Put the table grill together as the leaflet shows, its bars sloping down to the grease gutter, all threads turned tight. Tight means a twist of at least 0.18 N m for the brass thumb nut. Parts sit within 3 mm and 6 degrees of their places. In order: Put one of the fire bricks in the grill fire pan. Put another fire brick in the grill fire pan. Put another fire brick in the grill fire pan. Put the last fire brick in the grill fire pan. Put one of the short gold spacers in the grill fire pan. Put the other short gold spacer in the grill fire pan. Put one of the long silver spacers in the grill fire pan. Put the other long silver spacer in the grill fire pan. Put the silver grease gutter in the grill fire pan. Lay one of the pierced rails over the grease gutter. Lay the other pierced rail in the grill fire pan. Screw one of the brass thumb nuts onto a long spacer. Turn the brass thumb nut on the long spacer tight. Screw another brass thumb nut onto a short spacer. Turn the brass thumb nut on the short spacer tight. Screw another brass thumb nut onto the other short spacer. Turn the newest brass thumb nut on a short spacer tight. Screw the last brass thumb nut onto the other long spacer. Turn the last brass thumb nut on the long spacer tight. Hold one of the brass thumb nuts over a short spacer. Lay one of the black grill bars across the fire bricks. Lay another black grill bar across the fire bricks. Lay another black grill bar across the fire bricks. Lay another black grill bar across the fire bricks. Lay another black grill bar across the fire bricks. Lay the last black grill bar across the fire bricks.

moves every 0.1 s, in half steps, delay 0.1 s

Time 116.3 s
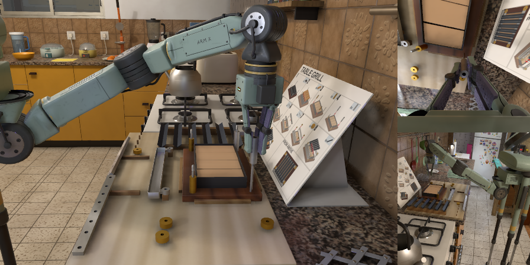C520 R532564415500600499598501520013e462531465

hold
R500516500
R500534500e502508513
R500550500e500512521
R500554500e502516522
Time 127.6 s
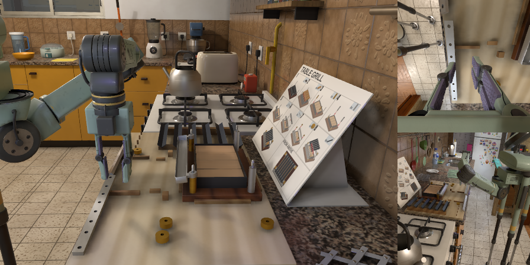C520 R454579405501600505600499502035e450531492

R468530458e540524458
R485520481499500502500
hold
hold
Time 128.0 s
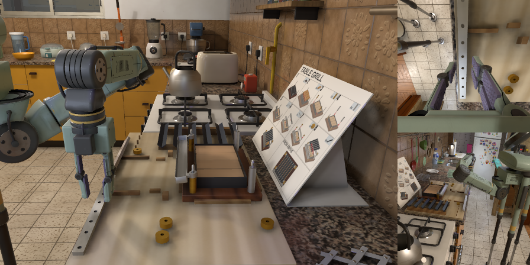C520 R450583400500600505600500502035e455534486

hold
R498520499
R496538498
R496546498502500501500
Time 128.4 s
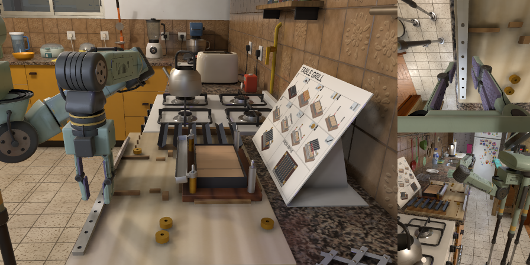C520 R449587399500600505600500502035e456536486

R498538499502500501476
R498522499
hold
hold
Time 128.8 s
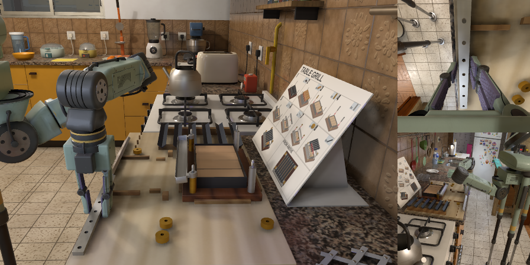C520 R449592399499600506600500502020e457538486

hold
hold
hold
hold
